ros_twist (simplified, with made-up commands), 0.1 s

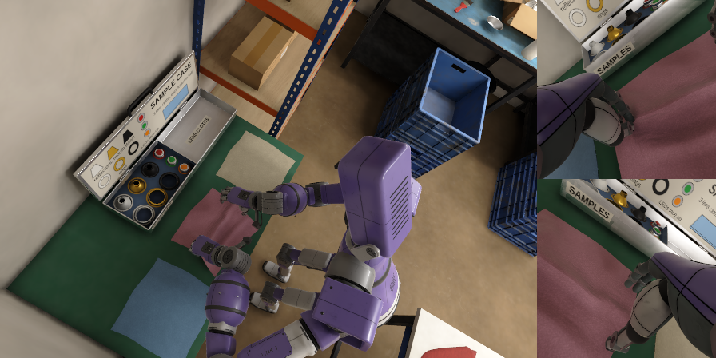R 429 -42 38, 1 0 -100, 100 -7 1, 78, tips 15 0 124, 21 93 125, 4 93 125, -13 94 122. L 442 146 37, 0 0 -100, -100 8 0, 0, tips 17 -49 120, 21 -62 125, 4 -54 124, -12 -56 122. Base. Camera 406 356 1175, -4 -45 -89, -87 -42 25

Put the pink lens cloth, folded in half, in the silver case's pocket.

right_twist: {linear: {x: -0.004, y: 0.010, z: -0.030}, angular: {x: 0.00, y: -0.01, z: -0.09}}
right_gripper: {position: 0.077}
right_thumb: {thumb_x: 0.000, thumb_y: 0.000, thumb_z: 0.000}
right_index: {index_x: 0.000, index_y: 0.000, index_z: 0.000}
right_middle: {middle_x: 0.000, middle_y: 0.000, middle_z: 0.000}
right_ring: {ring_x: 0.000, ring_y: 0.000, ring_z: 0.000}
left_twist: {linear: {x: 0.000, y: 0.000, z: 0.000}, angular: {x: 0.00, y: 0.00, z: 0.00}}
left_gripper: {position: 0.000}
left_thumb: {thumb_x: 0.000, thumb_y: 0.000, thumb_z: 0.000}
left_index: {index_x: 0.000, index_y: 0.000, index_z: 0.000}
left_middle: {middle_x: 0.000, middle_y: 0.000, middle_z: 0.000}
left_ring: {ring_x: 0.000, ring_y: 0.000, ring_z: 0.000}
cmd_vel: {linear: {x: 0.000, y: 0.000}, angular: {z: 0.00}}
